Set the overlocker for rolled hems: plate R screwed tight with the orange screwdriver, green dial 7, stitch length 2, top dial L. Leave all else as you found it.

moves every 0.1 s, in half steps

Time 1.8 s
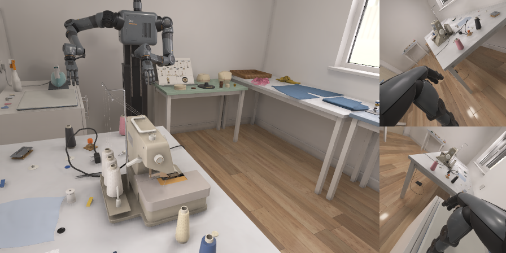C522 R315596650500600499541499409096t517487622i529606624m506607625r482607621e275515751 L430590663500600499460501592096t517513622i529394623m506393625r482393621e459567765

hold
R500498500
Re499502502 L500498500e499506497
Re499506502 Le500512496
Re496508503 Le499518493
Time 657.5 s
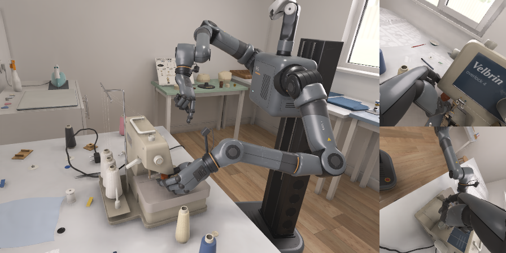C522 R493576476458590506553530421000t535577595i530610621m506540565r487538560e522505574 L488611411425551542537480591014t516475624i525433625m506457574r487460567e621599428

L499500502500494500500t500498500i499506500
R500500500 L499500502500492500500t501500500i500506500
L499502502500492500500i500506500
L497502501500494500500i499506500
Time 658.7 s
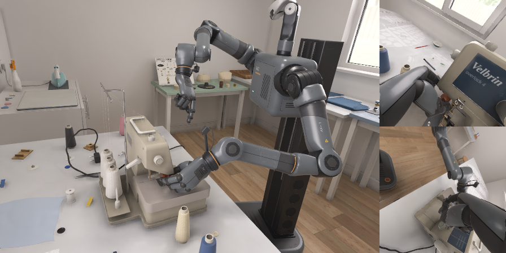C522 R494576476458590506553530420000t535577595i530610621m506540565r487538560e522505574 L488610411422550538532480593009t515475624i524442625m506456569r487460562e620601431

hold
L497504501m500500497r500499498
hold
L496506498
Lm500499499r500499499
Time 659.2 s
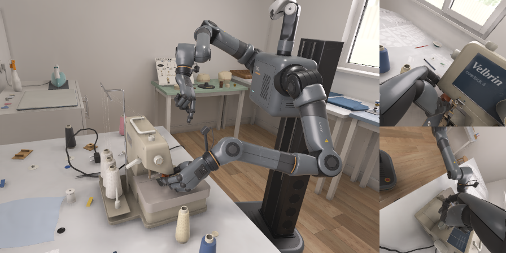C522 R494576477458590506553530420000t535577595i530610621m506540565r487538560e522505574 L488611411422550538532480593009t515475624i524442625m506456566r487459559e620601431

L495506496
hold
hold
L495504497
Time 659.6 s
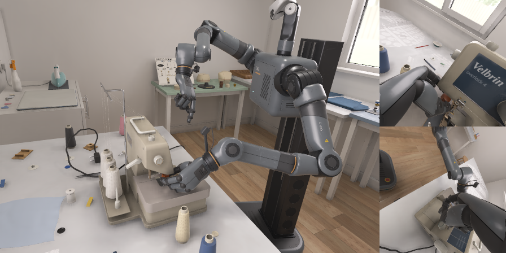C522 R494576477458590506553530420000t535577595i530610621m506540565r487538560e522505574 L488611411422550538532480592010t515476624i524443624m506455565r487458559e620601431

hold
hold
hold
L497504496505500494500m500500501r500500501
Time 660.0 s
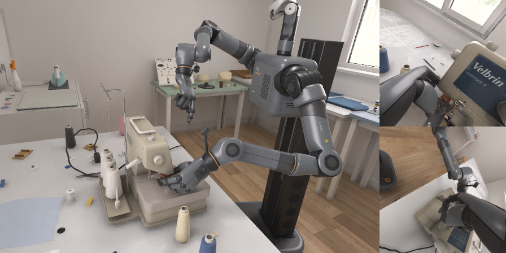C522 R494576477458590506553530420000t535577595i530610621m506540565r487538560e522505574 L488611411423550539532479592010t515476624i524443624m506455565r487458559e620601431

L497504496509502491500m500500503r500500502
L497502496508504493500t502489498i499505498
L499502497504504497500t502488498i499506498
Lt503487497i500507497
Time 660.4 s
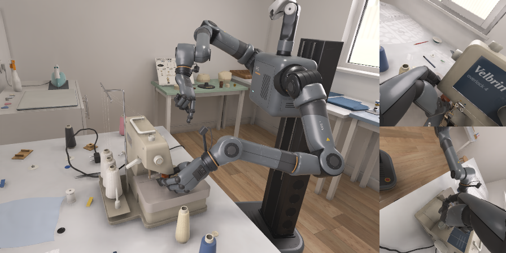C522 R493576477458590506553530420000t535577595i530610621m506540565r487538560e522505574 L488611411426551543535474590010t515475624i524443624m506456568r487458560e620599427

Lt503487497i500509497
Lt503486497i499510496
hold
Lt503484496i499512495m500500499r500500499
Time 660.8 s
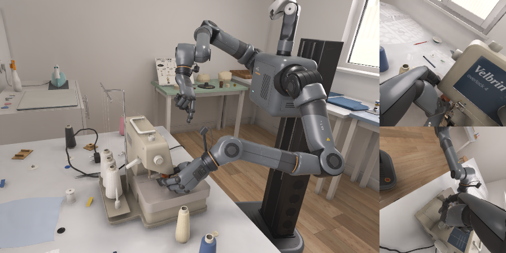C522 R494576477458590506553530420000t535577595i530610621m506540565r487538560e522505574 L488611411426551543534474590009t515475624i524443624m506455568r487458561e620599427

hold
Lt503482496i499514495m500500498
Lt503484496i499513495m500500498r500500498
Lt503481495i499516493m500500498r500499498
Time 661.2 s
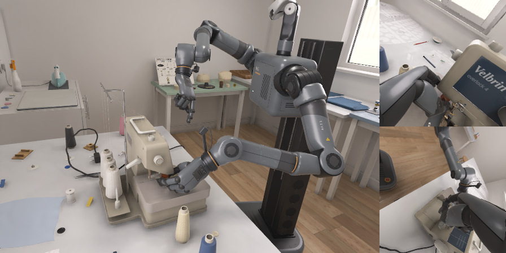C522 R493576477458590506553530420000t535577595i530610621m506540565r487538560e522505574 L488611411426551543534474590008t515474624i524443625m506455566r487458559e620599427

L499504497500504500500t503480495i499517492
L499504497500508500500t503479494i498518492
L499504497499514497500t503478494i498519492
L497504496499518497500t504477493i499519491e505468467
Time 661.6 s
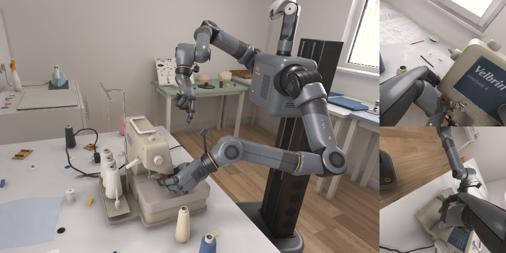C522 R494576477458590506553530420000t535577595i530610621m506540565r487538560e522505574 L487611410430552548541474588008t515474624i524443624m506455565r486457558e620597425

L497504496500520500500t504476492i498520490m500500499
L497504496500520500500
L497504496500518500500t504474492i498522489r500500499
L497504496500516500500
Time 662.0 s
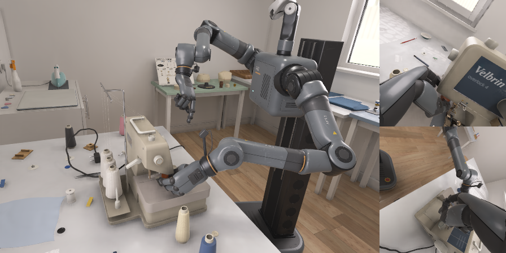C522 R494576477458590506553530420000t535577595i530610621m506540565r487538560e522505574 L487611410436552557552474581008t515474623i524444624m506455564r486457557e620590418

L499504497500512500500
hold
hold
hold
hold
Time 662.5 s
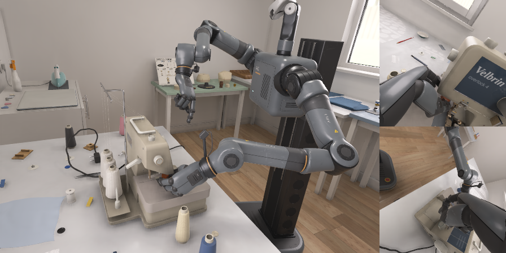C522 R494576477458590506553530420000t535577595i530610621m506540565r487538560e522505574 L487611410438552560555474579008t515474624i524444624m506455564r486457557e620587416

L498504499501506498500
L498504499501512498500
L499504497500516500500
L499504497500514500500e495470478
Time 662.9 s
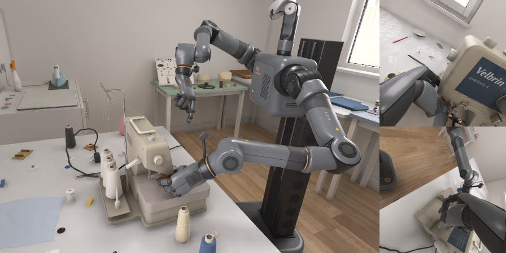C522 R494576477458590506553530420000t535577595i530610621m506540565r487538560e522505574 L487611410443552564560474575008t516474624i524444624m506455564r486457557e619584413

L500504500500508500500
hold
L500504500498502499500
hold
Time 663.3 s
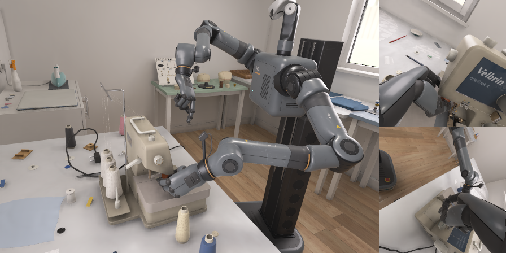C522 R494576477458590506553530420000t535577595i530610621m506540565r487538560e522505574 L487611410445552565562474574008t516475624i524444624m506455564r486457557e619582412

hold
L500504500500506500500
L500502500500508500500
L500502500500506500500
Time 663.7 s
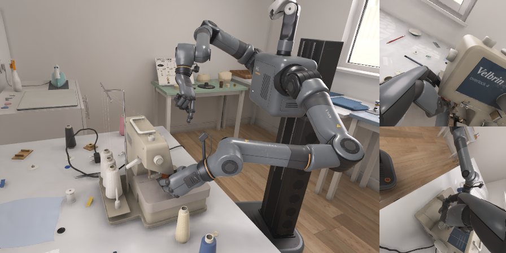C522 R493576477458590506553530420000t535577595i530610621m506540565r487538560e522505574 L487611410446552567564474572009t516475624i524444624m506455564r486457557e619580411

L500502500500504500500t502473491i498520490m500499499
hold
hold
L501504503500494500500
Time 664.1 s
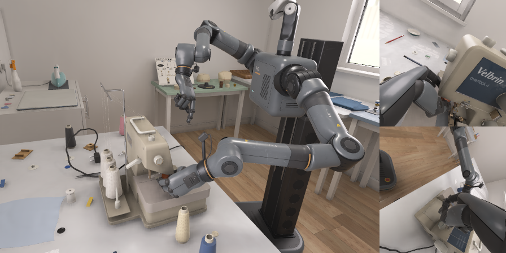C522 R493576477458590506553530420000t535577595i530610621m506540565r487538560e522505574 L487611410447552567565474571009t516475624i524444624m506455563r486457557e618580411

L503502504500486500500
L503502504501484498500
L503500504500484500500
L502498501500486500500
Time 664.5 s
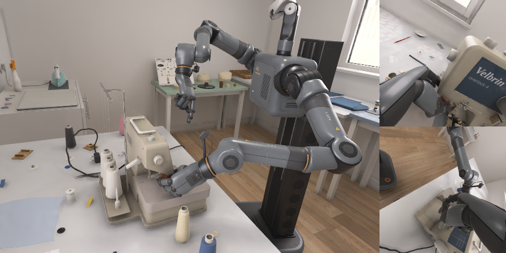C522 R493576477458590506553530420000t535577595i530610621m506540565r487538560e522505574 L487611410440552561557474578009t515475624i524444624m506454563r486457557e620585414

L502496501500492500500
L500492500500496500500
L503490499500494500500
L518488495499486502500
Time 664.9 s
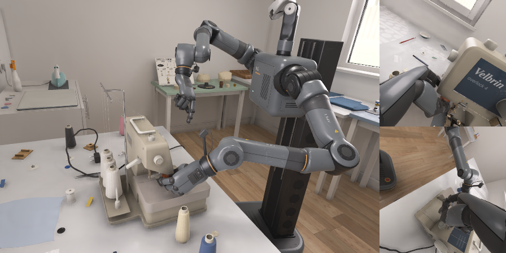C522 R493576476458590506553530420000t535577595i530610621m506540565r487538560e522505574 L487610410437552557552473581008t512473623i524444624m506454563r486457557e621587416

L537490489499478502500t506478494i498518492
L554494484500472500500t508481495i499515493r500500499e546524538
L560496482498470499500t508479494i498518491e550520540
L548498483495480493500t508477493i498521490
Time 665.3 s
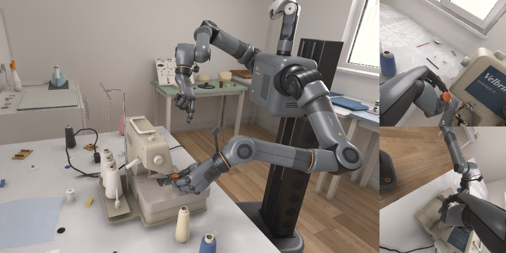C522 R493576476458590506553530420000t535577595i530610621m506540565r487538560e522505574 L497608406427552544536474590008t513473623i524443624m506454563r486457556e630592424

L530498488492492485500t507476492i498522489
L526498488487500476500
L531498486485500471500t507482496i499516493
L535498483484500468500t506489498i499510496
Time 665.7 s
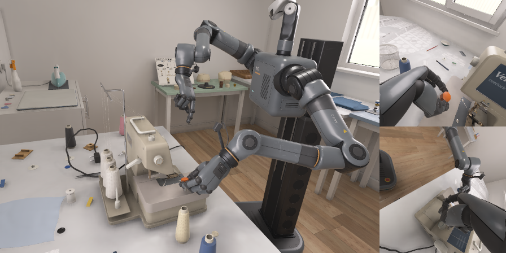C522 R493576476458590506553530421000t535577595i530610621m506540565r487538560e522505574 L504609403435567536528477593007t513473623i524443624m506454563r486457556e632587420

L534496485484500468500
L534498485484500468500
L534498485483500467500t504487497i499512496
L532498484483502467500t504484496i499514494
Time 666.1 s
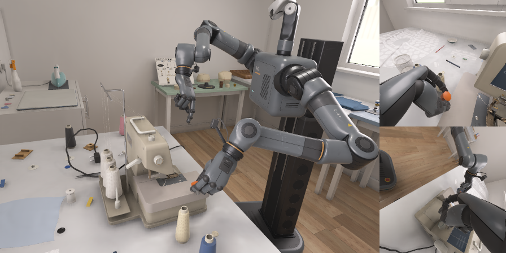C522 R493576476458590506553530420000t535577595i530610621m506540565r487538560e522505574 L512609399453584527523483596009t515474623i524443624m506454563r486457556e631579414

L531500486484500468500t504482495i499517493e488456470
L524504487483500470500t504484496i499515494
L516510490484500468500t503488498i499510496
L508516493484500468500
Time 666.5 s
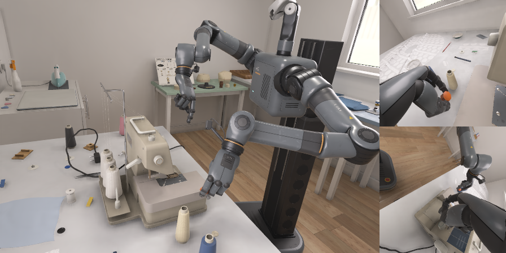C522 R494576476458590506553530420000t535577595i530610621m506540565r487538560e522505574 L518610396474595516520489597009t515474623i524443624m506454563r486457556e627571408

L503522495483500467500i499511496
L499524493483500467500
L499522493483500467500
L501522494483500470500
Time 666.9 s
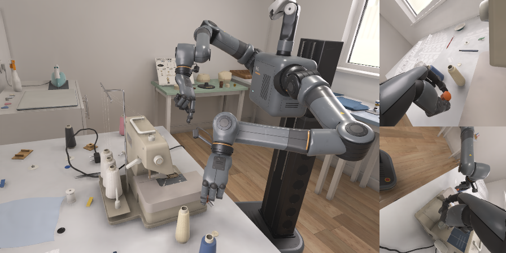C522 R493576476458590506553530420000t535577595i530610621m506540565r487538560e522505574 L520615394498600503518497598009t515473624i524442625m506454563r486457556e616566404

L500522496483500470500
L500520496486500473500
L499514497490500480500
L500510500
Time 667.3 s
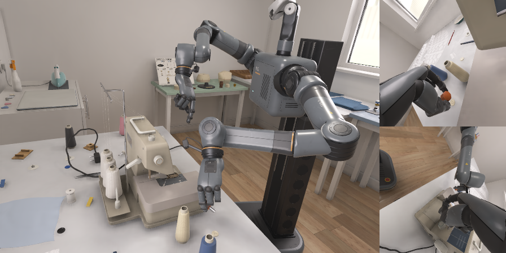C522 R493576476458590506553530420000t535577595i530610621m506540565r487538560e522505574 L520619393517598493518504598009t515473624i524442625m506454563r486457556e607567403

L500504500
hold
hold
hold
hold
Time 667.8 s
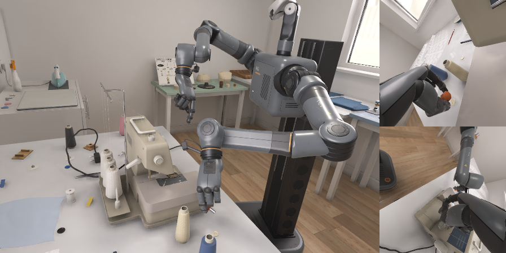C522 R493576476458590506553530420000t535577595i530610621m506540565r487538560e522505574 L520620393518598493518504598009t515473624i524442625m506454563r486457556e606567403

Re489522508
Re480546515
R500500500e477558516
R500500500e478564514
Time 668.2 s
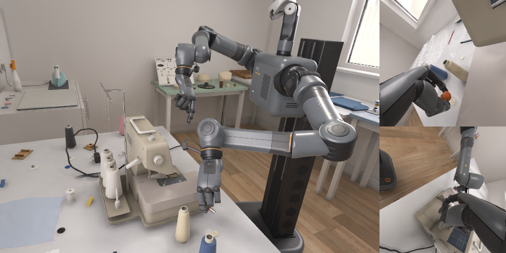C522 R493576476458590506553530420000t535577595i530610621m506540565r487538560e519513577 L520620393518598493518504598009t515473624i524442625m506454563r486457556e606567403

R502500501500498500500e481564511
R507502521502498501500e490542526 L504492500
R515506552504498502500e497516547 L508480502
R513520575515486505500 L513468504
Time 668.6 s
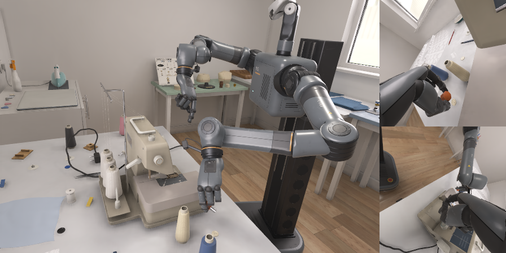C522 R495577481457590507553531421000t535577595i530610621m506540565r487538560e516522583 L521618392518598493518504598009t515473624i524442625m506454563r486457556e607566403

R504542584531472509500 L518460504e512474493
R498560577544462510500 L520458501
R495564564548460512500 L523462498
R496560558549458513500 L528464498
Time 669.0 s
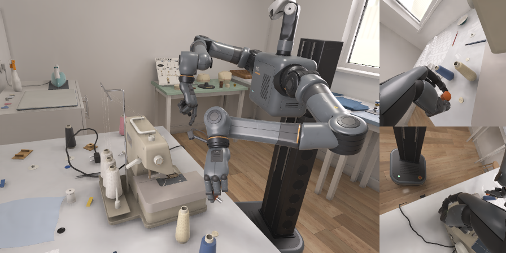C522 R494588498447583519566554448000t535577595i530610621m506540565r487538560e516523585 L525610393518598493518504598009t515473624i524442625m506454563r486457556e611561402

R498554559549456513500 L530464497
R501550558548456512500e501494471 L528468498e523474498
R503546555546458511500e501492470 L521474499e517470497
R502542550548458510500 L512484499e508476497
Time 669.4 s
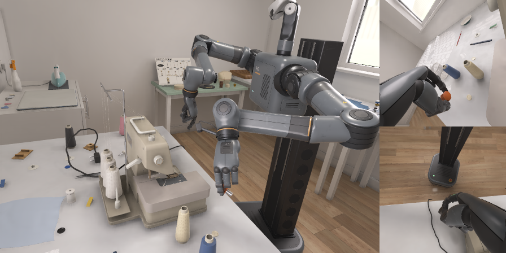C522 R494597509434571526570570487000t535577595i530610621m506540565r487538560e516522580 L530604393518598493518504598009t515473624i524442625m506454563r486457556e617556401

R505540549548456510500 L504494500e503490499
R506534543547458509500 L500498500e500500500
R509530537547458509500
R513528533548458510500
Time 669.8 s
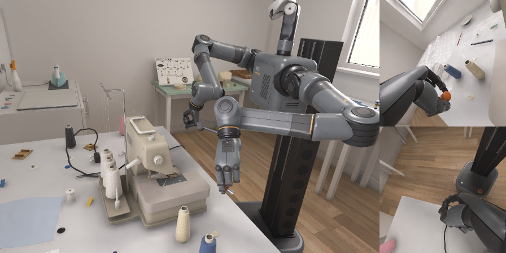C522 R494605519421556525562571534000t535577595i530610621m506540565r487538560e517522572 L531602393518598493518504598009t515473624i524442625m506454563r486457556e617555401

R516524528548458512500
R519524520548460512500
R523522513548460510500
R526520506548460510500
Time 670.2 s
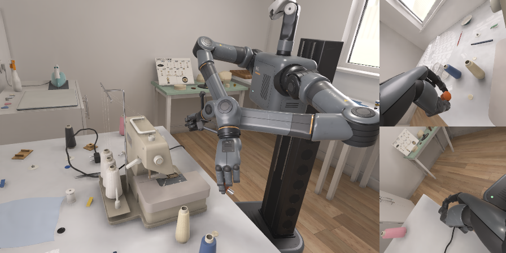C522 R498610524409540515536552578000t535577595i530610621m506540565r487538560e518524561 L531602393518598493518504598009t515473624i524442625m506454563r486457556e617555401

R530518499548462512500
R537520489549464513500
R543520481551464514500
R544518477545468513500e531544435
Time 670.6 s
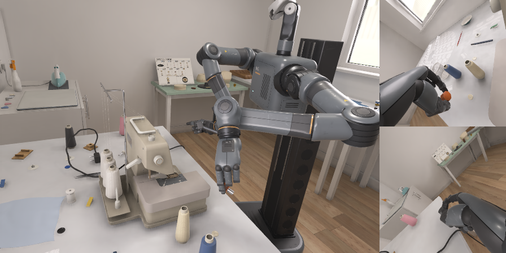C522 R505614522404528501507521598000t535577595i530610621m506540565r487538560e524531544 L531602393518598493518504598009t515473624i524442625m506454563r486457556e617555401

R539516479535474510500e524548456
R527510486522484506500
hold
R501500498501498503500
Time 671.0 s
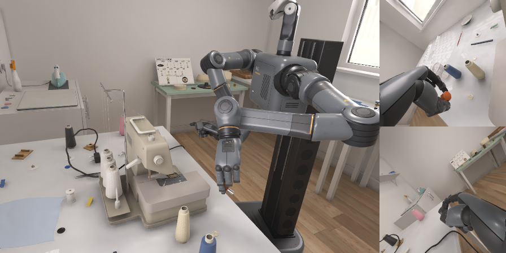C522 R511616518403523493494503600000t535577595i530610621m506540565r487538560e528538538 L531602393518598493518504598009t515473624i524442625m506454563r486457556e617555401

hold
R500500500500500500500
hold
R499494502e499492502 L500492500e500494500
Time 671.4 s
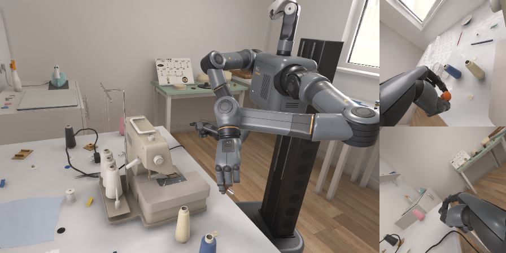C522 R511616518403523493493503600000t535577595i530610621m506540565r487538560e528538538 L531602393518598493518504598009t515473624i524442625m506454563r486457556e617555401

R500478500e499478502 L500478500e498478499
R500462500e499464502 L500462500e498468499
R502456501e498458504 L502456501e500466500
R501462503e499462502 L502460501e500466500
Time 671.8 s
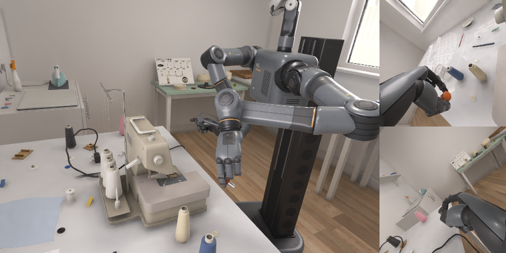C522 R511610518403523493493503600000t535577595i530610621m506540565r487538560e528531538 L531597392518598493518504598009t515473624i524442625m506454563r486457556e617549401

R499470502e500470500 L500468500e500468500
R498470499e500470500 L500470500e497468501
R500478500e502474496 L500478500e497468501
hold
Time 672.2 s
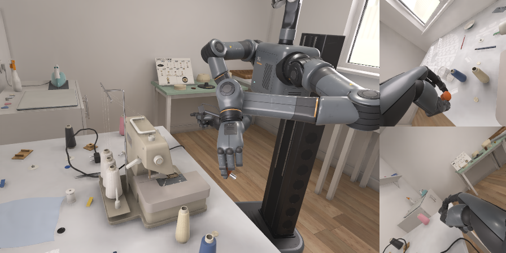C522 R510603518403523493493503600000t535577595i530610621m506540565r487538560e528525538 L531589392518598493518504598009t515473624i524442625m506454563r486457556e617542401

hold
hold
hold
Lt503489498i499513495
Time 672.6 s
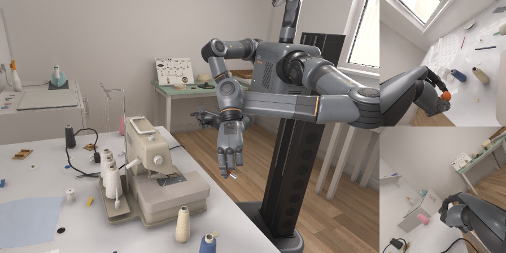C522 R511603518403523493493503600000t535577595i530610621m506540565r487538560e528525538 L531589392518598493518504598009t515473624i524442625m506454563r486457556e617541401

B502500503
B507500514
B515500531
R497500496 L499502497 B523501548
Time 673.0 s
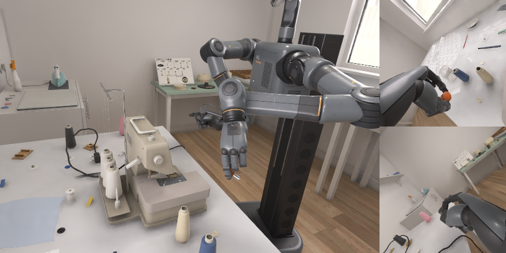C522 R509603516403523490491503600000t535577595i530610621m506540565r487538560e525524534 L533589390518598493515504599009t515474624i524443625m506454563r486457556e619541400

B529502560
R498502495 B532502567
L501500498 B534502567
B533502564
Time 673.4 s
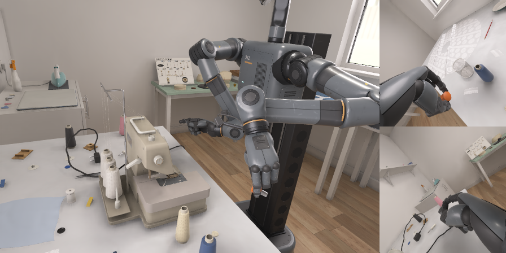C522 R500603490407523471471503596000t535577595i530610621m506540565r487538560e513525513 L550589372519598497495504600009t515474624i524443625m506454563r486457556e631541401

B529502559
B523501547
B516501530
R503496504 L500496504498500499500 B507500514
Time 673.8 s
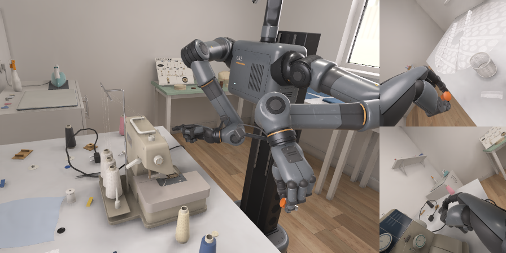C522 R497603471412523458457503590000t535577595i530610621m506540565r487538560e506525496 L563590362519598500480504598009t515474624i524443625m506454563r486457556e640541402

R499498506 L497496505
hold
hold
hold
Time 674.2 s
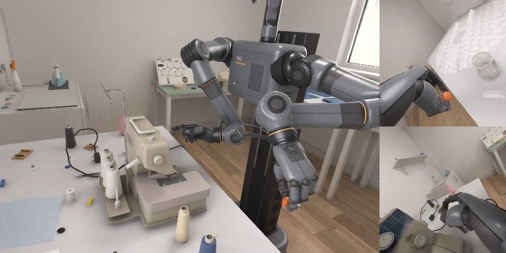C522 R497603471413523457457503590000t535577595i530610621m506540565r487538560e506524496 L563589362520598499480505598009t515474624i524443625m506454563r486457556e639541402

hold
hold
hold
hold
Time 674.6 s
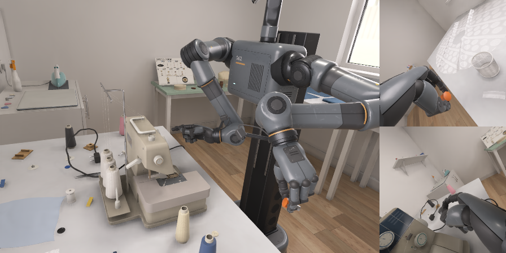C522 R497603471413523457457503590000t535577595i530610621m506540565r487538560e506525495 L563589362520598499480505598009t515474624i524443625m506454563r486457556e639541402

Rt500496505m500500502
Rt498479519i500498501m500498517r500500501
Rt491445531i500497503m500520548r500501503
Rt487429524m500550555r500501504
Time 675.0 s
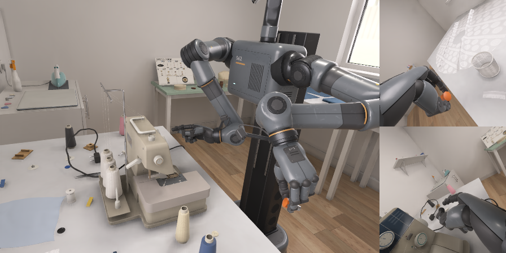C522 R497603471413523457456503590001t533556615i529609622m506539587r487538561e506524495 L563589362520598499480505598009t515474624i524443625m506454563r486457556e640541402

Rt485435509i500497502m500561540r500501504
Rt489458496m500545512r500502504
Rt494479495m500526500r500502503
Rr500501502
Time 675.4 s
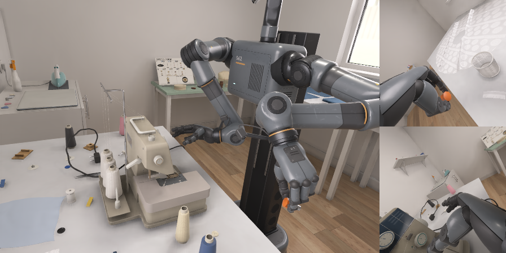C522 R497603471413523457456503590096t518490623i529606623m506601625r487540566e506524495 L564589362520598499480505598009t515474624i524443625m506454563r486457556e640541402

R499500502
L499500502
hold
hold
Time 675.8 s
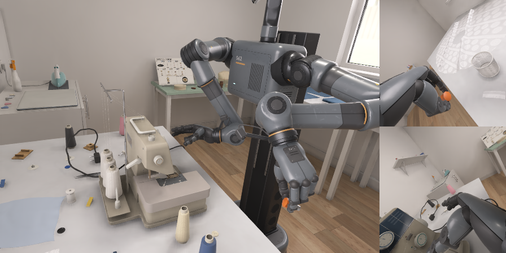C522 R497603471413523457456503590096t517487622i529606624m506607624r487540567e506524495 L563589362520598499480505598009t515474624i524443625m506454563r486457556e639541402

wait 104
Lt502488497i499512495
hold
hold
hold
